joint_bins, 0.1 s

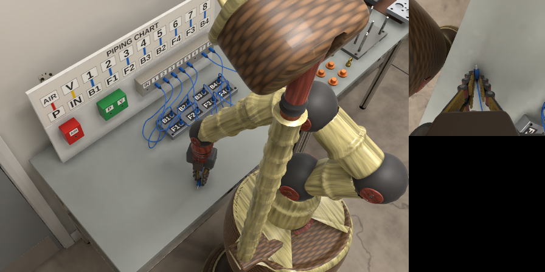R joints -26 -45 95 96 0 34 -107, 308 140 27, 1 1 -100, 73 69 1, 12. Torso joints 261. Base. Camera -272 497 1287, 48 -30 -83, -50 -86 2

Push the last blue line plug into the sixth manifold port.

127 123 119 134 128 135 129 0 128 128 128 128
